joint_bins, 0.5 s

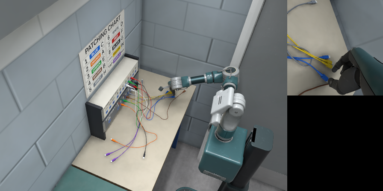R joints 99 89 -115 111 -135 82 -99, 412 -508 42, -20 -14 -97, 58 -81 -1, 6, tips 15 31 124, 16 62 126, 7 43 73, -10 42 63, -22 39 58. Torso joints 626. Base. Camera 146 774 1345, 25 -65 -72, -92 -39 4

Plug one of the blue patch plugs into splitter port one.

124 126 126 127 128 124 129 22 128 128 128 128 128 128 128 128 128 128 127 128 128 128 130 128 128 128 128
